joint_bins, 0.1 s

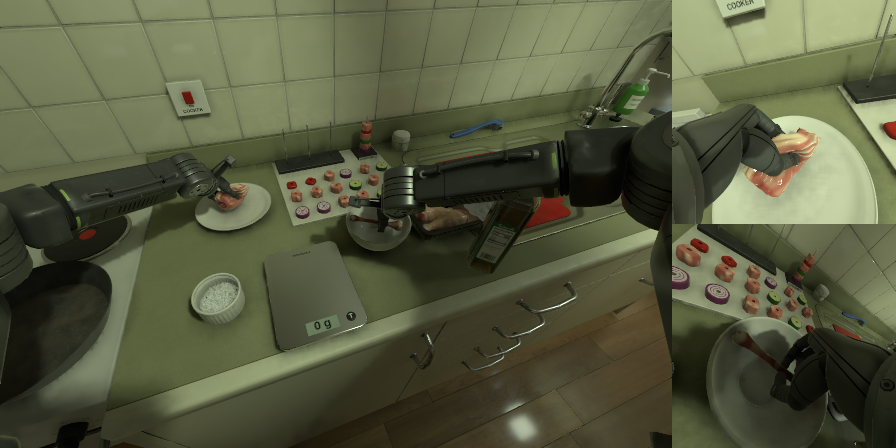R joints 110 26 -126 100 62 -55 99, 588 -96 50, 1 6 -100, 98 -18 0, 1, tips 15 29 90, 16 47 91, 5 37 54, -8 36 48, -18 34 44. L joints 92 44 -109 74 58 -41 100, 708 289 44, 30 -36 -88, -77 -64 0, 3, tips 15 -25 104, 19 -42 106, 5 -40 106, -11 -39 102, -24 -40 91. Torso joints 747. Base. Head 1 44. Camera 138 2 491, 72 1 -70, 2 -100 0

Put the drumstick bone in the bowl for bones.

127 129 129 128 127 127 128 0 128 128 128 128 128 128 128 128 128 128 128 128 128 128 128 128 128 128 128 127 128 129 1 128 128 128 128 128 128 128 128 128 128 128 128 128 128 128 128 128 128 128 128 128
